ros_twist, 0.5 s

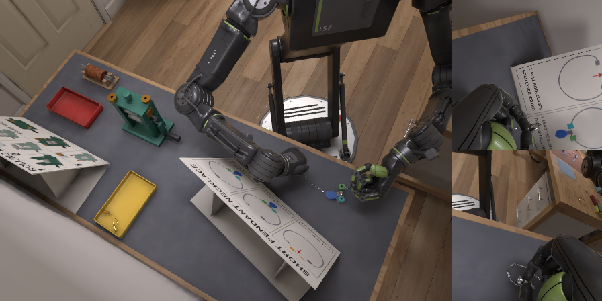R 410 -199 897, 4 -7 -100, -50 86 -8, 0, tips 17 37 106, 19 55 109, 7 45 63, -10 42 57, -22 42 51. L 505 -55 976, -8 -100 -4, -81 4 59, 0, tips 17 -39 105, 19 -51 108, 7 -45 62, -10 -42 56, -22 -41 51. Base. Camera 778 -302 1871, -43 -7 -90, 10 99 -12

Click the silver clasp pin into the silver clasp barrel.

right_twist: {linear: {x: 0.081, y: 0.099, z: 0.041}, angular: {x: 0.08, y: 0.10, z: -0.69}}
right_gripper: {position: 0.000}
right_thumb: {thumb_x: 0.000, thumb_y: 0.000, thumb_z: 0.000}
right_index: {index_x: 0.000, index_y: -0.002, index_z: -0.003}
right_middle: {middle_x: 0.000, middle_y: 0.000, middle_z: 0.000}
right_ring: {ring_x: 0.001, ring_y: 0.003, ring_z: -0.003}
right_little: {little_x: 0.000, little_y: 0.000, little_z: 0.000}
left_twist: {linear: {x: 0.002, y: 0.000, z: 0.002}, angular: {x: 0.00, y: -0.06, z: 0.00}}
left_gripper: {position: 0.000}
left_thumb: {thumb_x: 0.000, thumb_y: 0.000, thumb_z: 0.000}
left_index: {index_x: 0.000, index_y: 0.000, index_z: 0.000}
left_middle: {middle_x: 0.000, middle_y: 0.000, middle_z: 0.000}
left_ring: {ring_x: 0.000, ring_y: 0.000, ring_z: 0.000}
left_little: {little_x: 0.000, little_y: 0.000, little_z: 0.000}
cmd_vel: {linear: {x: 0.000, y: 0.000}, angular: {z: 0.000}}
